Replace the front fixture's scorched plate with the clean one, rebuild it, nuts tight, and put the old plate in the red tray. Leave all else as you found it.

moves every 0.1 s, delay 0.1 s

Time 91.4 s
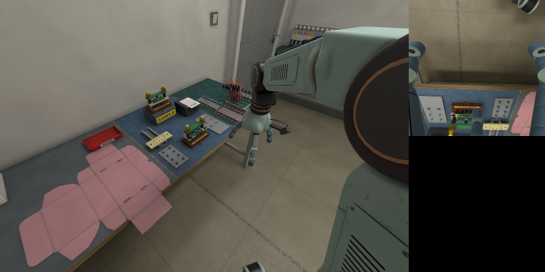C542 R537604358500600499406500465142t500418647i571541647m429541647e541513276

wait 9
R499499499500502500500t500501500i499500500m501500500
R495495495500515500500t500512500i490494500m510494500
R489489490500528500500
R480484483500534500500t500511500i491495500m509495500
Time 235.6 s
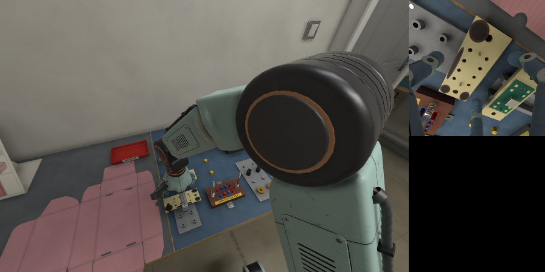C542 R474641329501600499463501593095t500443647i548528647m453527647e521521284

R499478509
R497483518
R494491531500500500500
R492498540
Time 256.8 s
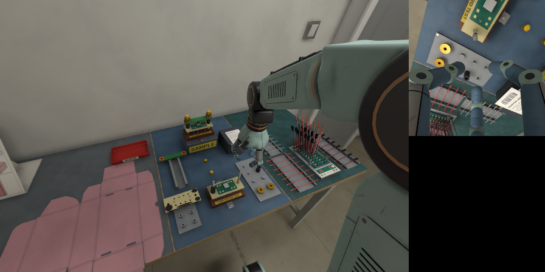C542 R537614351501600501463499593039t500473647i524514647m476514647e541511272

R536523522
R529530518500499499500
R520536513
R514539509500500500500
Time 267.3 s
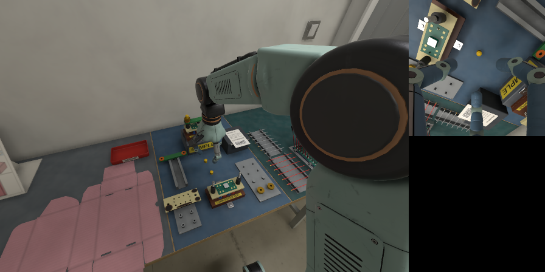C542 R499613357501600499463501593061t500461647i533519647m467519647e533516282

R454501527
R455502527
R455505527
R457511526
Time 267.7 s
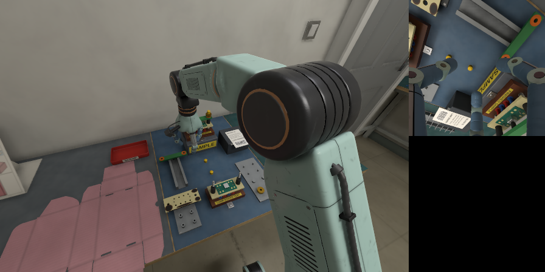C542 R482613367501600499464501593061t500461647i533519647m467519647e523526295

R461518524
R467526520501500501500
R473533517
R480539512
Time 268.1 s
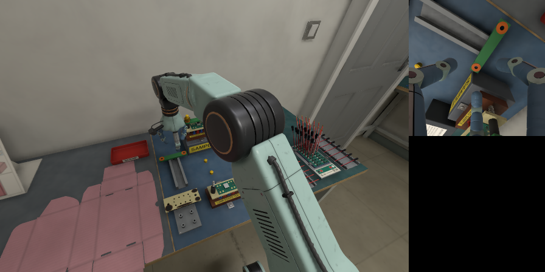C542 R465620377501600499464501593061t500461647i533519647m467519647e512540306

R487541508
R494535504
R498523502
R500512500
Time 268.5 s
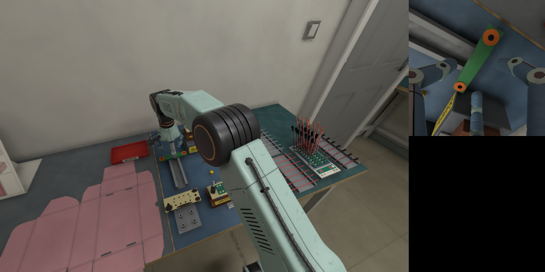C542 R458637381500600500464500593061t500461647i533519647m467519647e506551312

hold
hold
hold
R500504500t500504500i497498500m503498500
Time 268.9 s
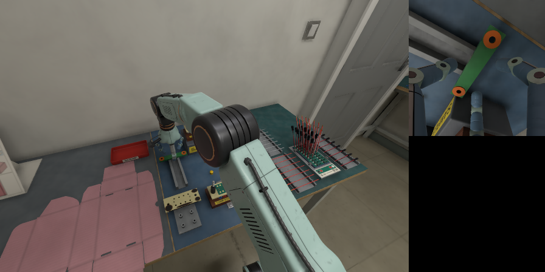C542 R458639381500600500464500593061t500461647i533519647m467519647e506551312

R500508500t500504499i495497499m505497499
R500510500t500503500i497498500m503498500
R500509500t500503500i496498499m504498499
R500506500t500499500i500500501m501500500
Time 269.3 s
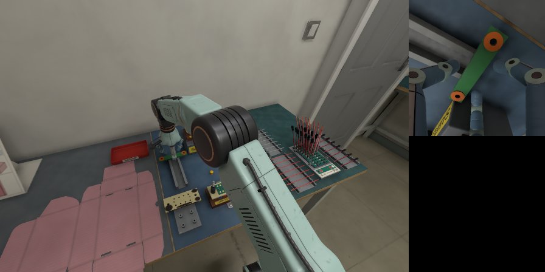C542 R458643381500600500464500593053t500465646i529517646m470517646e506552313

R499503500t500500501i501500500m500501500
R499502500t500499500
hold
Rm499500500
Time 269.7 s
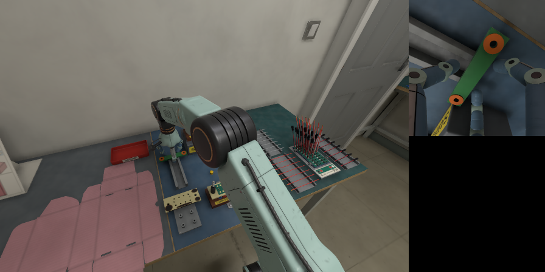C542 R458644381500600500464500593053t500465647i530517646m471517646e505553313

hold
Rt500506500i495497500m505497500
R501500500t500512500i490495500m510494500
hold
Rt500503499i495498499m504497499
Rt500506498i491495497m509495497
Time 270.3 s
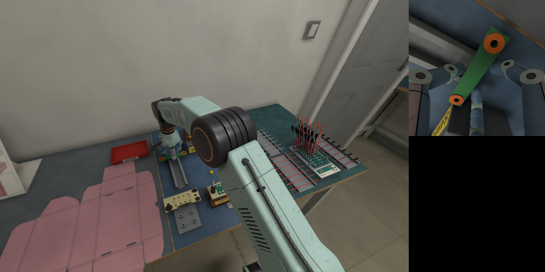C542 R458644381500600500464500593036t500474647i523513647m477513647e505553313

Rt500507497i491494496m509494496
hold
Rt500508498
hold
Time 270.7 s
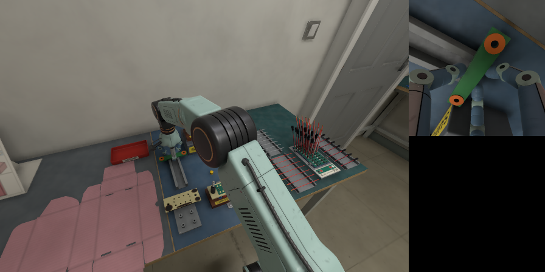C542 R458644381500600500464500593028t500475646i517511645m483511645e505553313

Rm503495498
Rt500508497i497495498
hold
hold
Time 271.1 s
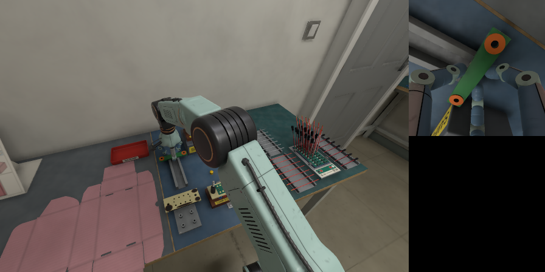C542 R458644381500600500464500593027t500476646i517511645m483511645e505553313

R500496500
R500492500i498494499m503494498
R500487500
R500482500
R501470499t500507497i495496497m505496497
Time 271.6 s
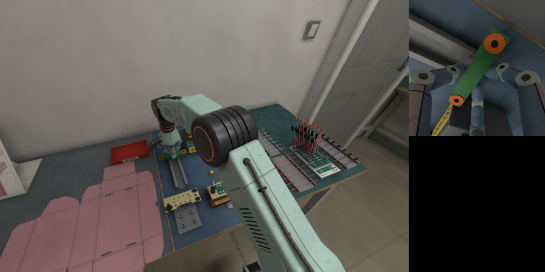C542 R458641381500600500464500593027t500476646i517511645m483511645e506552313

R501459498
R502454494
R503454490
R506461483
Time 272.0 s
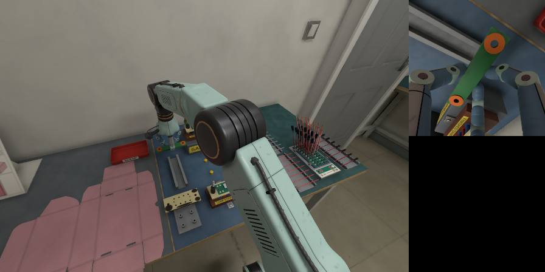C542 R459625379500600500464500593026t500475646i516511644m484511644e508546309

R510471476
R517484468
R524495464
R532500465
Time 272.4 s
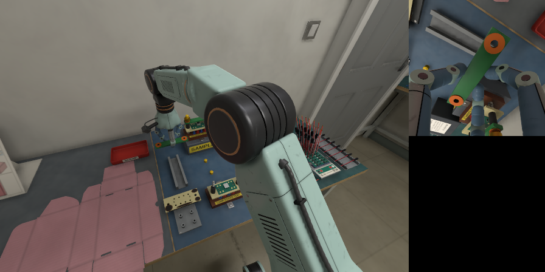C542 R463612370500600500464500593026t500476646i516511644m485511644e514534300

R537500470
R541500474
R543500476
R544500477
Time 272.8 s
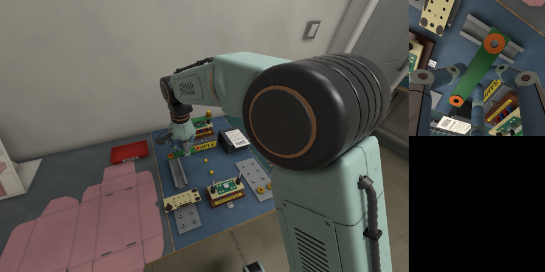C542 R479612356500600501464499593026t500476646i516511644m485511644e525521288

R544500477
R543500477
R543500477
R542502478
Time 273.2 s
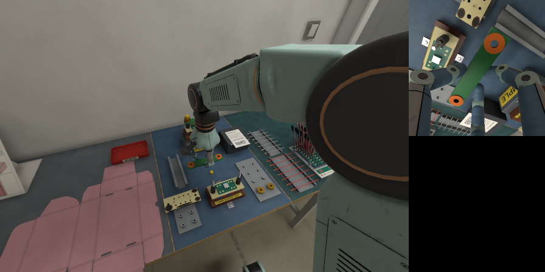C542 R498613346499600500464499593026t500476646i516511644m485511644e535513276

R540506480
R527511486
R514514493
R506510498
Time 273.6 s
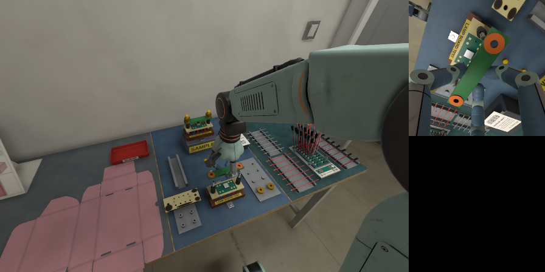C542 R514615338499600500464500593026t500476646i516511644m485511644e540510266

hold
hold
hold
R499501501497499499500
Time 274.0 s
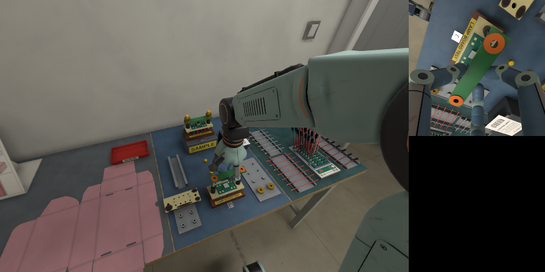C542 R516618338500600500464500593026t500476646i516511644m485511644e540510267

R498502501494499498500
R499503501495500498500
R500504500
R500505500
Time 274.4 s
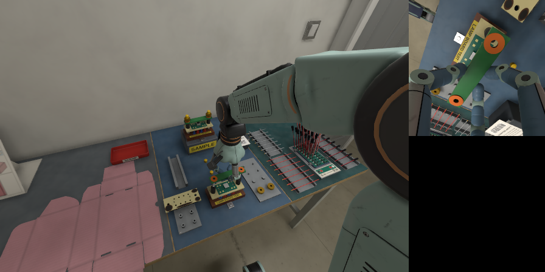C542 R516619338502600494463507593026t500476646i516511644m485511644e539511270

R500505500
R500505500
R500504500
hold
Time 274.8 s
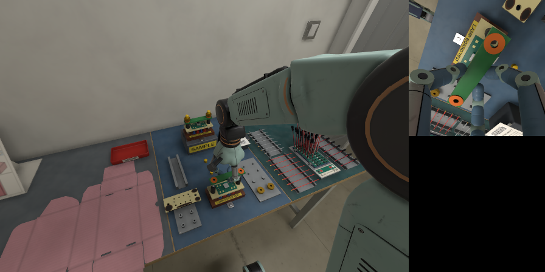C542 R516621338502600494463507593026t500475646i515511644m485511644e538512272

R500501500
hold
hold
R500505500
R500510500
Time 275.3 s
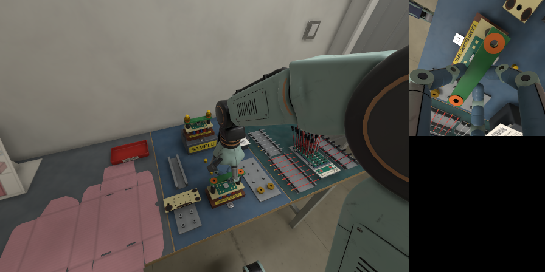C542 R516621338502600494463507593026t500475646i515511644m485511644e538512272

R500512500
R500512500
R500510500
R500507500
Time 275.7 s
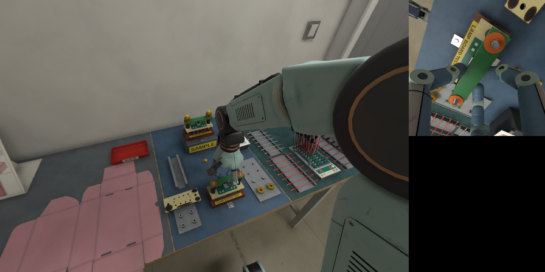C542 R516626338502600494463507593026t500475646i515511644m485511644e537513274

hold
hold
R499501500
R499501499
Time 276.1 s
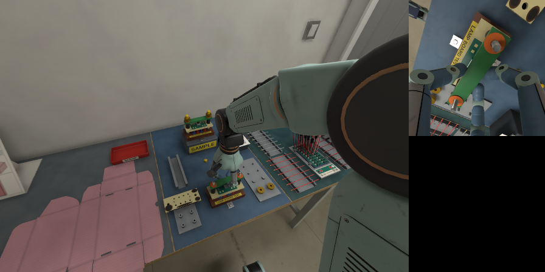C542 R516628338502600494463507593025t500476646i515511644m485511644e537513275

hold
R501500500
R500500501
R499500501
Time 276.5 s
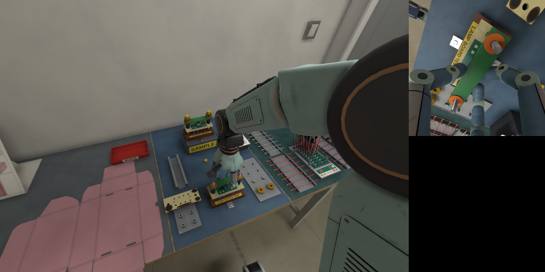C542 R516628337502600494463507593025t500476646i515511644m485511644e537513275

hold
hold
hold
R500502500
R500504500
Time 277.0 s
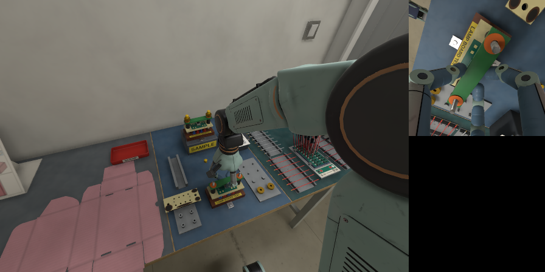C542 R515628337502600494463507593025t500475646i515511644m485511644e537513275

R500504500
R500503500
hold
hold
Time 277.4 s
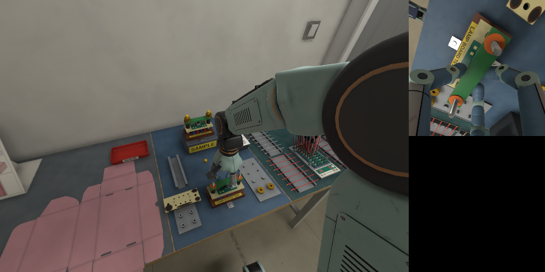C542 R515629337502600494463507593025t500475646i515511644m485511644e537513276

hold
Rt500504499i498498500m502498500
R500499500t500501500i499500500m501500500
Rt500498500i502501500m498501500
Rt500496500i504502500m496502500
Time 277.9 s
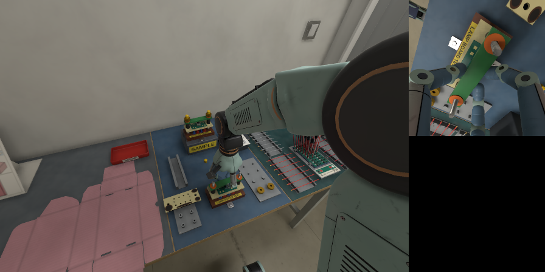C542 R515629337502600494463507593026t500475646i515512644m485512644e537513276

Rt500491500i511505501m490504501
R500498500t500491500i512504502m488504502
R500489500t500495500
R500478500i506502501m494502501
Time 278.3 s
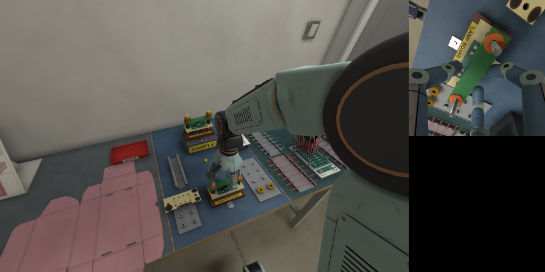C542 R515629337502600494463507593039t500469646i521515645m479514645e537513276

R500469500m497501501
R502466499m498501501
R509473500
R517484500500500500500
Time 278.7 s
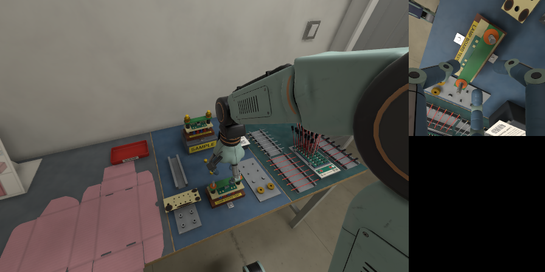C542 R515619337502600494463506593051t500466646i529517646m472517646e539511269

R530493500501499500500m499500500
R540498500
R545502500501500500500
R543505500502500500500
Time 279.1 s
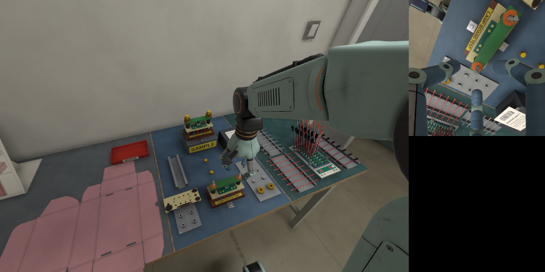C542 R528613338502600495463505593052t500466646i529517646m471517647e541510265

R540512499
R533521499501500500500
R527532500501500500500
R520539501502500499500
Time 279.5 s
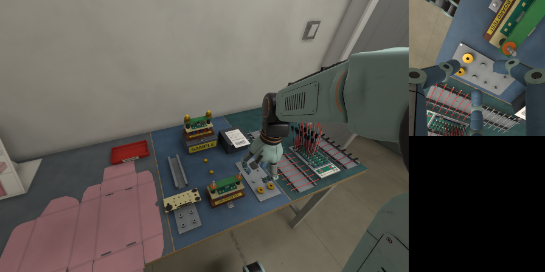C542 R545618338500600497463503593052t500466646i529517646m470517647e542510265

R513541500
R508540500502500500500
R504531500
R502522500
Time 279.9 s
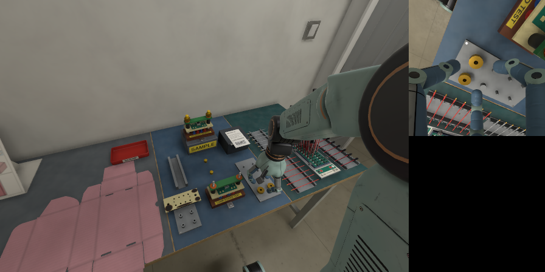C542 R551635338500600499462501593052t500466646i529517646m470517647e543513275

R500510500
hold
R500500500
R500500500
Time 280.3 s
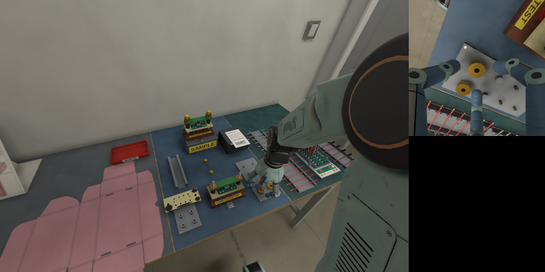C542 R551641338500600500463500593052t500466646i529517646m470517647e543514279

R500501500t500504500i497498500m504498500
R500503500
R499506500t500504500m504498500
R499507500500501500500t500504500i497498500m504497500
R500508499t500504500i497498500m504497500
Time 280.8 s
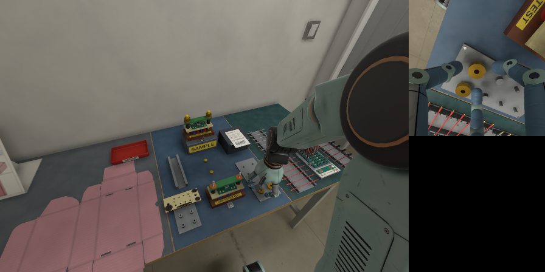C542 R551642338500600500463500593045t500469646i526516646m474515647e543514280

R500508499t500504500m504497500
R500506500t500504500i497498500m505498500
R500504500t500504500i497498500m505498500
R500503500t500504500m505498500
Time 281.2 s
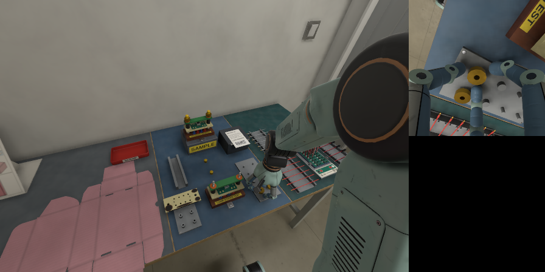C542 R551645337500600500463500593036t500474646i523514646m478512647e543515283

Rt500504500i497498500m504497500
Rt500504500i497498500m504497500
Rt500504500m504497500
Rt500504500i497498500m502499500
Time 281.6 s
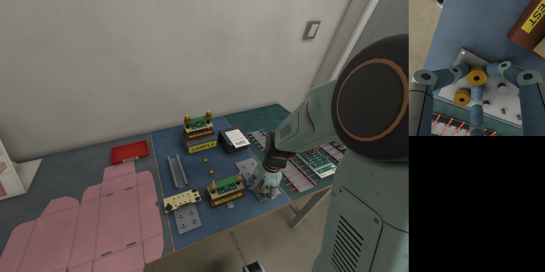C542 R551646337500600500463500593027t500479646i520512646m483510647e543516283

Rt500499500i497498501m500500499
Rt500501500i500499500m502499499
Rt500504498i496498498m507496497
Rt500507498i495497497m509495497
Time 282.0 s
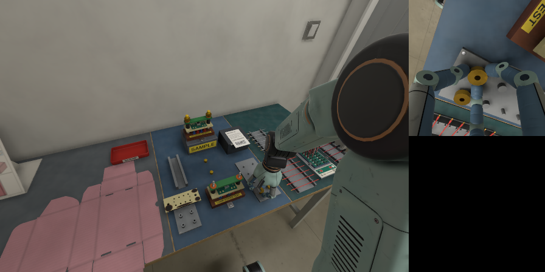C542 R551646337500600500463500593025t500480647i518511647m483510647e543516283

Ri494497497
Rm507496497
Rt500505498i493497497
R500499500
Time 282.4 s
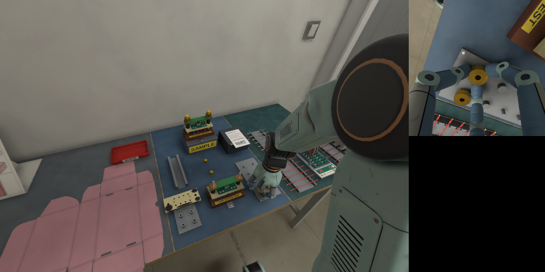C542 R551646337500600500463500593022t500482647i519511646m485509647e543516283

R500496500
R500493500
R500488500
R500482500500496500500
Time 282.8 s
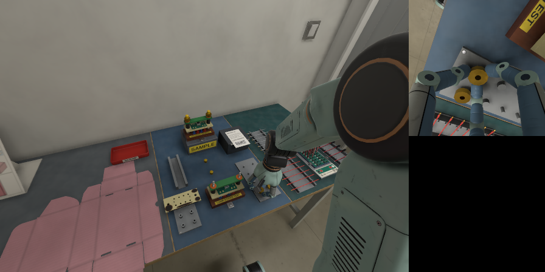C542 R551644337500600500463500593022t500482647i518511646m485509647e543515282

R499472500500478500500
R497462499500459500500
R493459499500450500500
R488459498500448500500
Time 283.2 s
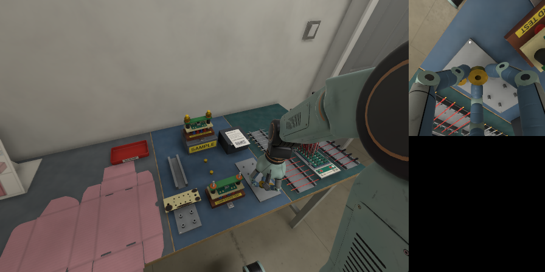C542 R551633337500600500436500577022t500482647i518511646m485509647e542512273

R481463498500447500500
R475467497500447499500
R469474496500448499500
R463482495499448500500
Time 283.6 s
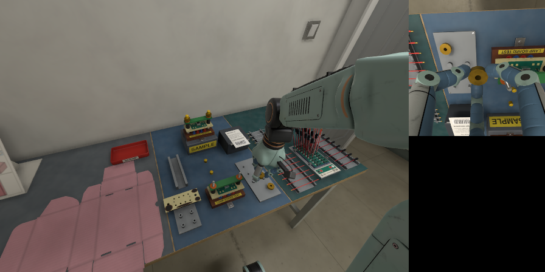C542 R543616336500600501400500509022t500482647i518511646m485509647e541509261

R459489495499447500500
R458496495500448500500
R458499495500448501500
R458500495500448501500
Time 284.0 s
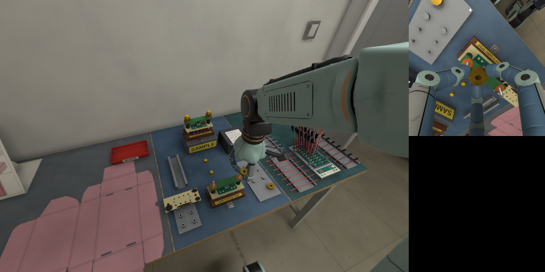C542 R526611334501600500423501436022t500482647i518511646m485509647e542508258

R459503495500449500500
R462507495500450500500
R472512497500457501500
R485514498500469501500
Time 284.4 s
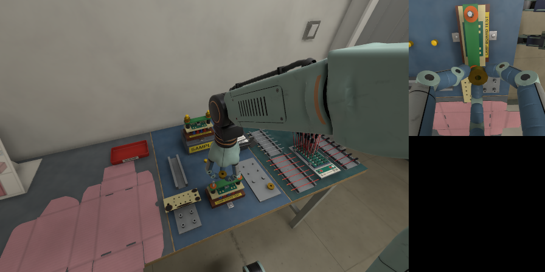C542 R509612332501600500490500400022t500482647i518511646m485509647e542509262

R494510499500483501500
R498504500500494500500
hold
hold
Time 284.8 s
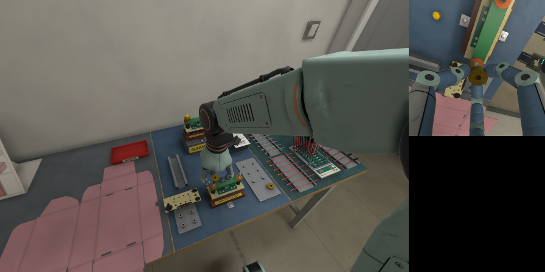C542 R504617331500600500520500402022t500482647i518511646m485509647e540510265

R499501500
R497502499i494496497m506496497
R498503499
R499503500
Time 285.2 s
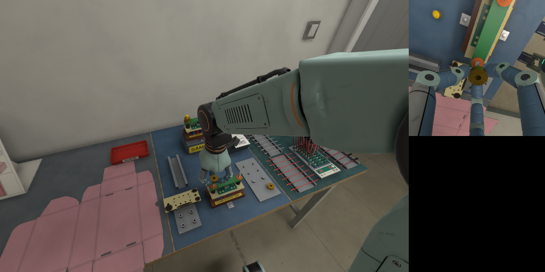C542 R504617331500600500520500402022t500482647i518511646m485509647e540510265

R500504500
R500505500
R500504500
R500503500
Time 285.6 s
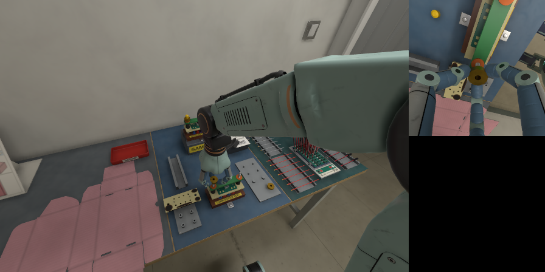C542 R503619331500600500520500402022t500482647i518510646m485509647e539510266

R500502500
hold
hold
R500505500
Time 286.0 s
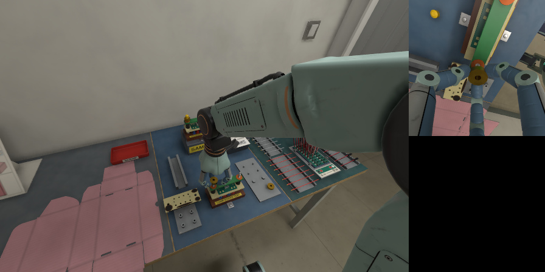C542 R503620331500600500520500402022t500482647i518510646m485509647e539510266

R500510500
R500511501
R500508500
R500504500
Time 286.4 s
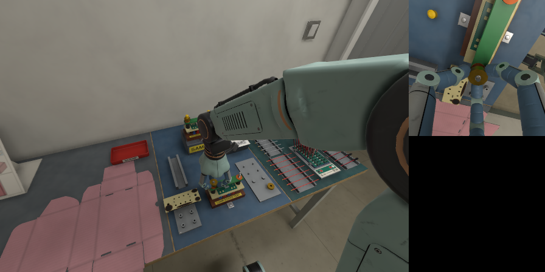C542 R503623331500600500520500402022t500482647i518510646m485509647e538511268

hold
R501501500
hold
Rt500506497i492495497m508496497
R500501500500505500500t500510495i488493494m513493494
R500501500500513500500m513493493
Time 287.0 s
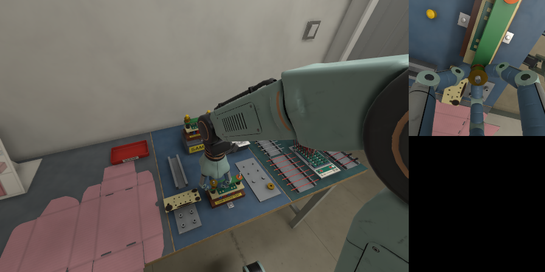C542 R504624331500600500519500402022t500482646i518510646m485509647e538511269

R501501500500524500500t500510495
R501500500500535500500i487493494
R501500500500545500500
R501500500500553500500
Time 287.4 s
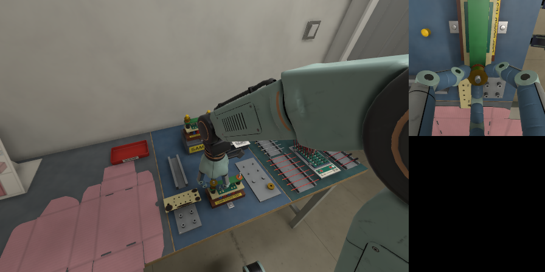C542 R504624331500600500478501403021t500482646i518510646m486508646e538511269

R501500499500556501500
R501500499500555501500
R501500499500556500500
R500500499500555500500
